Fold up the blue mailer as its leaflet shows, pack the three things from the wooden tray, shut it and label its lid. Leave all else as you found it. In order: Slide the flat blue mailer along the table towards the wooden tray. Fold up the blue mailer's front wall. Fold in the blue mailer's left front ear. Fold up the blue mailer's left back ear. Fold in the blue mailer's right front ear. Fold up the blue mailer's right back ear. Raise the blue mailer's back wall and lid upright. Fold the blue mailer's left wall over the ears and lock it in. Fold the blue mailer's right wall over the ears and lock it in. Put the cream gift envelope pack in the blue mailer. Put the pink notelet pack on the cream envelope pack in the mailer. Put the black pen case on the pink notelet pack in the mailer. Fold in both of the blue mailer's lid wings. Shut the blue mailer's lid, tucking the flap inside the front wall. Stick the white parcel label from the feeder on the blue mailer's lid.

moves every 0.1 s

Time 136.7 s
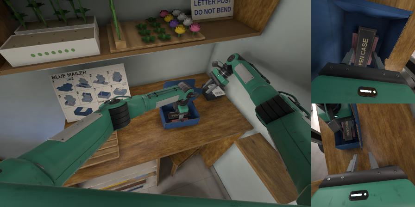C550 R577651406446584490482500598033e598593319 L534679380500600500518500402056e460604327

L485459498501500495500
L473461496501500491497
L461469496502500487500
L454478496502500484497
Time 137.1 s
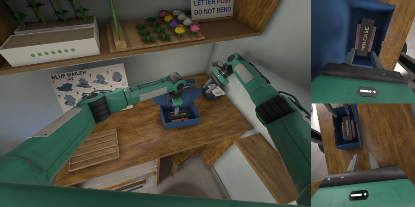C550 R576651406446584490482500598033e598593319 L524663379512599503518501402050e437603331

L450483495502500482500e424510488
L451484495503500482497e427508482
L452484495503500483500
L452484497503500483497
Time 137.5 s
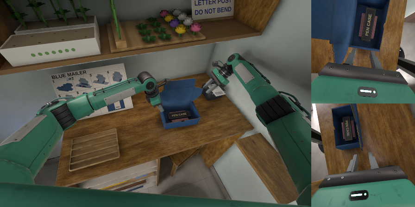C550 R577651406446584490482500598033e599593318 L507656378534594507518501402044e405607323

L457485509502500485500
L464488521502500488497
L479493528501500493500
L493498528500500497497
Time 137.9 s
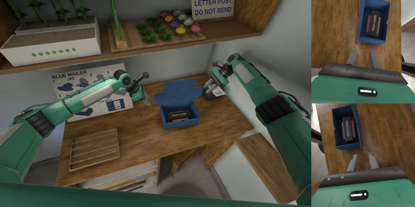C550 R577651407446584490482500598033e599593319 L489651386553584510518500402038e392607317

L500499518
hold
hold
hold
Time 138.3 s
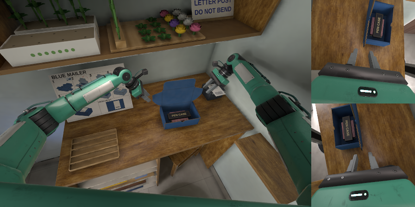C550 R577651406446584490482500598033e599593318 L488651390554584510518500402035e393607318

hold
hold
hold
hold
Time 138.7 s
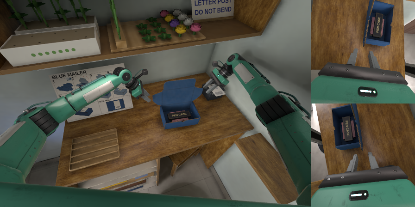C550 R577651406446584490482500598033e599593319 L488651390554584510518500402035e394607318

hold
hold
L499499499
L498499499
hold
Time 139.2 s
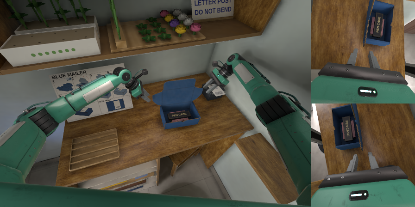C550 R577651406446584490482500598033e599593319 L488651390554584510518500402035e393607318

hold
L500499498
hold
R494499496500500500497 L506500500500500500495
R483501493 L518501503
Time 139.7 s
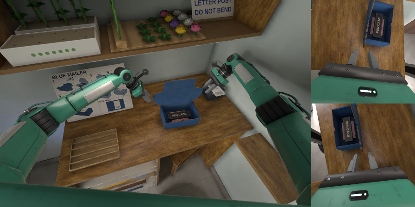C550 R575651406446584490482500598030e600594318 L490651391554584510518500402030e394607318

R478502492500500500487 L525502504500500500484
R481502493 L522502503
R487500495 L513501501
hold
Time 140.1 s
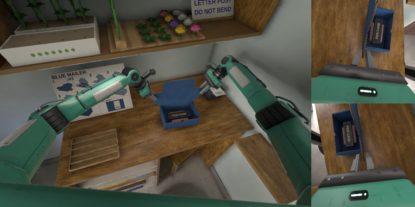C550 R568652404446584490482500598018e600598316 L498652392554584509518500402018e401608321

hold
R499498498501500500482 L499499499500500500482
hold
hold
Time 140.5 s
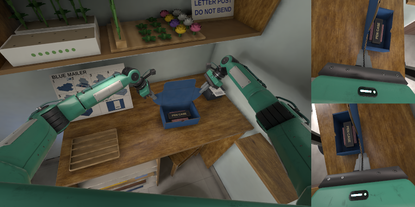C550 R568652404446584490482500598002e601598316 L498652392554584509518500402002e402608321

R500499499
R500499499500501500500 L500499498500499500500
R500499496500507500500 L500499496500493500500e498498500
R500499493501514500500 L501499494500487500500
